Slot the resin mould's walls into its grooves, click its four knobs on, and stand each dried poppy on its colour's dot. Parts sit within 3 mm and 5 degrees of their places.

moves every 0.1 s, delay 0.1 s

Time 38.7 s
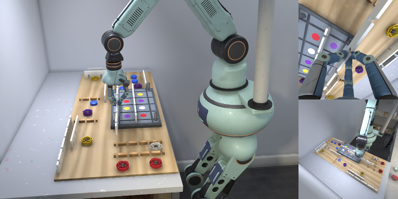C527 R470641529502600499401502489000t500490645i503505645m494505644e530518547

R530500541499500498500
R530500542
R530500542
R530501541500499499500
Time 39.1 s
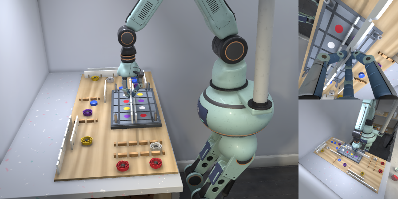C527 R485641550503600498401503489000t500490645i503505645m494505644e538512555

R530504541500499498500
R528509540
R524518535
R520526528
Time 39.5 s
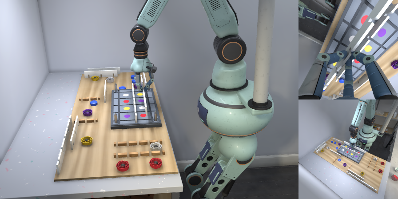C527 R496645565505600497401504488000t500490645i503505645m494505644e541510562

R511526515
R504521506500500499500
R501512501
hold
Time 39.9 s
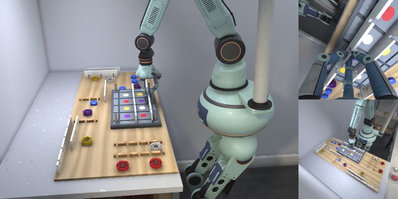C527 R499654569506600497401505488000t500490645i503505645m494505644e534514564

R500500500501500500500
R500499500
hold
hold
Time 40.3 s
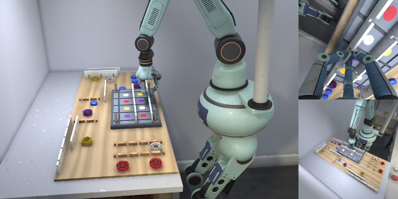C527 R499654569506600498401506489000t500490645i503505645m494505644e534514564

R500501499499499500500
R501502499498499500500
R501502500
R500503500499500499500
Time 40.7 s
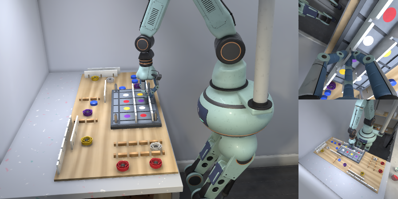C527 R499655569506600496401505487000t500490645i503505645m494505644e534514564

hold
R498502500
R498501500500499502500
R499501500500499503500m539476450
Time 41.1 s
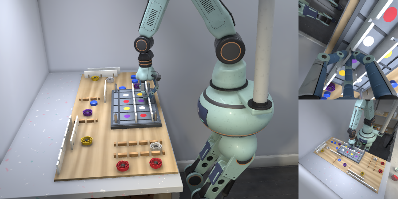C527 R499656568506600495401505487000t500490645i503505645m494505644e533515565

R501501499499499504500
R503502500499500506500
R503502501500500505500
R502501501500500503500
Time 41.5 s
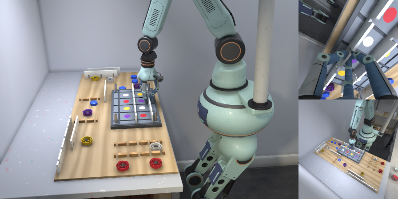C527 R499657568499600495401498486000t500490645i503505645m494505644e534514565

hold
hold
Rt500530478i466478462m534479465
Rt500511494i486491490m514492491
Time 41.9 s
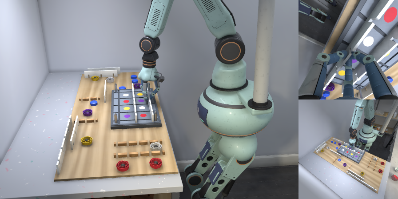C527 R499657568498600495401497486000t500490645i503505645m494505644e534514565

Rt500499500i501500500m499500500
Rt500497500i502501500m498501500
Rt500496500i504502500m496502500
Rt500493500i509504500m494503501
